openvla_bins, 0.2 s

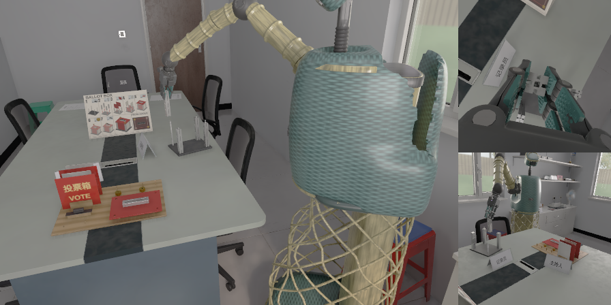R -362 -335 1836, -23 65 72, 85 -23 48, 24. Base. Camera 780, -3 -91 -41

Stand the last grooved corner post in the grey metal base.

131 133 139 129 132 130 0 128 128 128
